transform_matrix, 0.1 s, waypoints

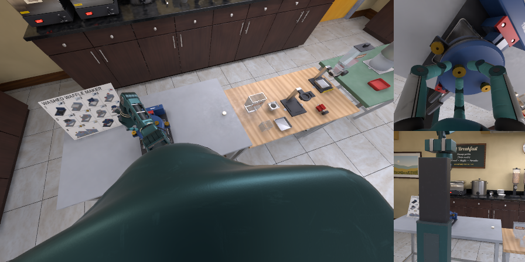R 548 206 173, 3 -11 -99, 21 -97 11, 37, tips 0 -27 152, 23 13 152, -23 13 152. Base. Camera 89 -19 897, 41 -13 -90, -30 -95 0
matrix: 0.977 0.211 0.033 0.548 0.213 -0.971 -0.110 0.206 0.009 0.114 -0.993 0.173; gripper: 0.037; thumb: 0.000 -0.027 0.152; index: 0.023 0.013 0.152; middle: -0.023 0.013 0.152
base: 0.000 0.000 0.000

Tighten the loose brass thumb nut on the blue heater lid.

matrix: 0.873 0.483 0.060 0.549 0.487 -0.868 -0.096 0.206 0.006 0.113 -0.994 0.173; gripper: 0.038; index: 0.024 0.014 0.152
base: -0.001 0.000 0.000
